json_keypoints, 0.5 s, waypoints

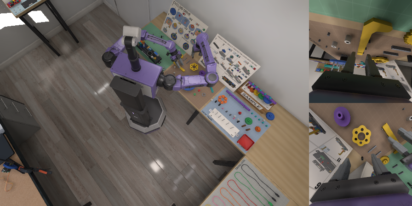R 488 -342 122, 0 0 -100, -54 84 0, 63. L 383 -242 41, -30 -65 -70, 91 -41 0, 31. Base. Camera -423 -385 1374, 27 16 -95, 40 -92 -4
{"right": {"points": [488.1, -341.4, 242.5, 510.3, -376.8, 122.5, 465.8, -306.7, 122.4]}, "left": {"points": [418.6, -163.8, 125.3, 406.6, -252.1, 40.9, 359.8, -230.9, 41.0]}, "base": [0.0, 0.0, 0.000]}

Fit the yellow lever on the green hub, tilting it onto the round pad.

{"right": {"points": [488.2, -341.3, 242.5, 510.3, -376.7, 122.6, 465.8, -306.6, 122.4]}, "left": {"points": [419.7, -159.5, 104.7, 408.7, -248.0, 20.3, 361.2, -226.9, 20.4]}}
